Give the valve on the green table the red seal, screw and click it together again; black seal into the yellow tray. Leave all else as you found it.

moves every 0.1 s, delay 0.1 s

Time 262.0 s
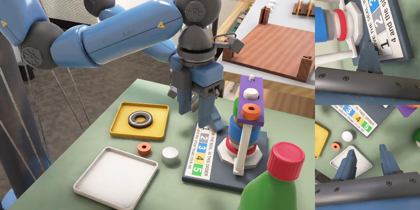C535 R513600379502600500566498425048e438566395 L541636412542555428473584547000e454571492

R471532522500483502500
R471532522500483502500
R473533523500482501500
R474534524500482501500
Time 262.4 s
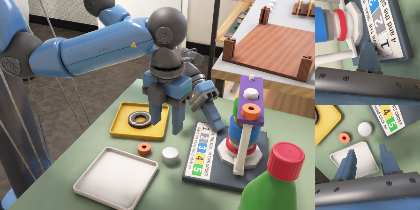C535 R500614389500600500584499446048e423573401 L541636412542555428472584547000e454571492

R475534523500483501500
R479533520501485500500
R483529516501483500500
R491518509500469500500
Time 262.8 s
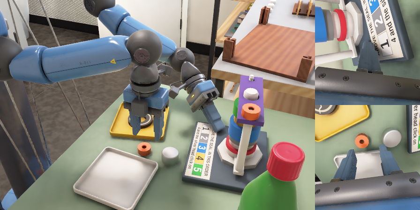C535 R489628398500600500595500470048e410576404 L541636412542555428473584547000e454571492

R499506503500454500500
R502501500501447501500
R502500499500446501500
R502500499500446500500
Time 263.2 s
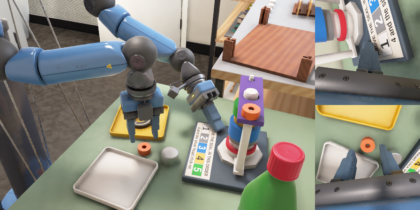C535 R489630399500600500590500544048e410576404 L541636412542555428472584547000e454571492

R502501500500445500500
R501501500500446500500
R501501499500446501500
R502501499500445501500
